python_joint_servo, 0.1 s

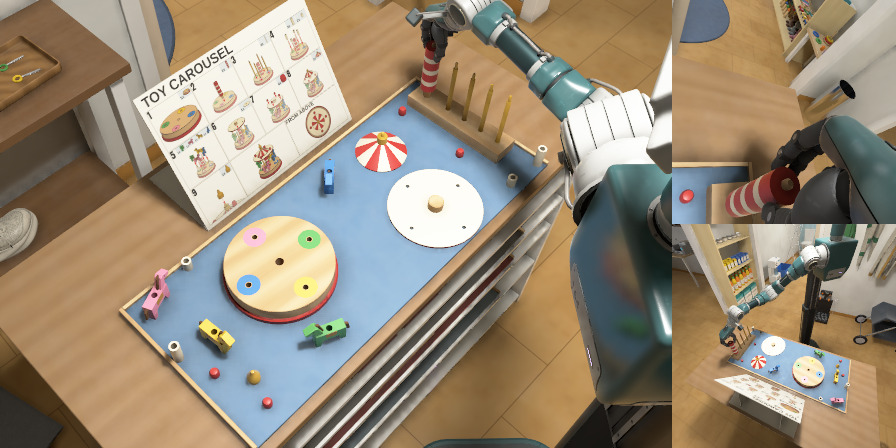R joints -27 39 63 78 27 -64 26, 165 -766 177, 0 0 -100, 22 -98 0, 27, tips 15 25 124, 24 67 126, 6 67 125, -9 41 58, -21 39 53. Torso joints 891. Base. Camera 392 365 1193, -1 -56 -83, -100 2 1
arm.servo_j([-0.479, 0.688, 1.094, 1.365, 0.464, -1.118, 0.451])
arm.gripper.move(0.027)
arm.move_thumb(0.015, 0.025, 0.124)
arm.move_index(0.024, 0.067, 0.126)
arm.move_middle(0.006, 0.067, 0.125)
arm.move_ring(-0.009, 0.041, 0.058)
arm.move_little(-0.021, 0.039, 0.053)
torso.move(0.891)
base.move(0.000, 0.000, 0.000)

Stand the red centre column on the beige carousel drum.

arm.servo_j([-0.515, 0.661, 1.094, 1.520, 0.518, -1.183, 0.409])
arm.gripper.move(0.012)
arm.move_thumb(0.016, 0.041, 0.120)
arm.move_index(0.023, 0.058, 0.123)
arm.move_middle(0.006, 0.058, 0.123)
arm.move_ring(-0.010, 0.042, 0.057)
arm.move_little(-0.021, 0.040, 0.052)
